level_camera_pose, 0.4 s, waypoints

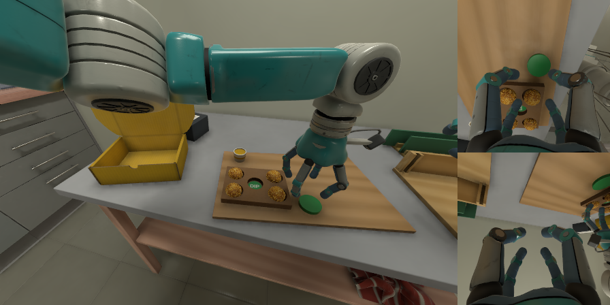R 397 131 222, -24 64 73, -81 -54 21, 38, tips 0 -26 123, 25 0 123, 0 26 123, -26 0 123. L 168 246 232, 0 100 -1, 67 0 -74, 64, tips 0 39 123, 38 0 123, 0 -38 123, -38 0 123. Base. Head 17 35. Camera 320, 0 58 81, 100 0 0
R599533306476564573419446521038t500500500i500500500m500500500r500500500 L542562308500600499567500426064t500500500i500500500m500500500r500500500 B500500500 E500500

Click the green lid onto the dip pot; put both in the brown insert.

Ri499500499r500500499 L542561308499600499567500426064 B500500495
